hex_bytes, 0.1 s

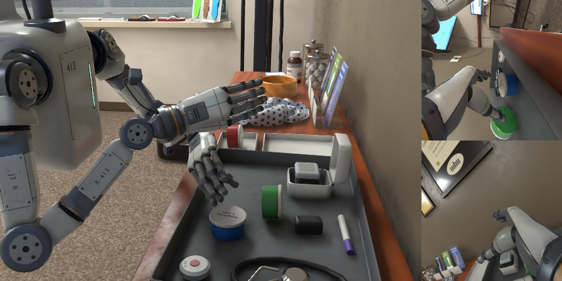R 45 227 813, 56 7 82, 77 -40 -49, 96, tips 15 -12 123, 21 106 124, 4 106 125, -13 107 122, -28 104 102. L 24 426 765, 64 65 -40, 38 19 91, 96, tips 15 12 123, 21 -105 124, 4 -106 126, -13 -107 122, -27 -102 104. Camera 505, 0 38 93, 100 1 0

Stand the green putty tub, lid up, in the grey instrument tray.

8007FF8018008008000008008008008008008008008008008008008008008008007888A481D81493979E000800800800800800800800800800800800800800800800
